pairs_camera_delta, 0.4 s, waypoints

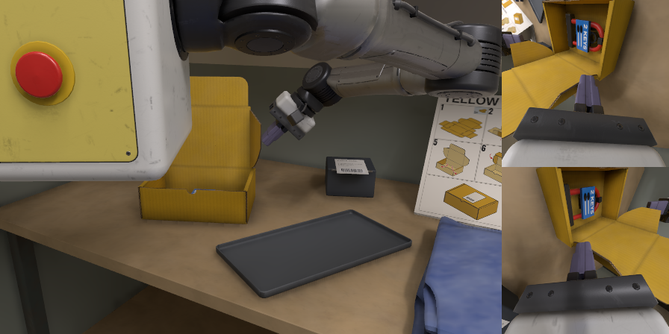R 39 -67 979, -70 65 31, -72 -64 -28, 0. L -274 -77 1017, 71 69 14, -67 59 45, 0. Base. Camera 417, -1 -95 -31

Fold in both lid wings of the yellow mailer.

R: position x=+31 y=-29 z=+37 rotation rx=-5.9 ry=+5.6 rz=+2.9 | L: position x=-18 y=-31 z=+43 rotation rx=-6.3 ry=-6.0 rz=-1.2 | base forward=+0 left=+0 turn_left=+0.0
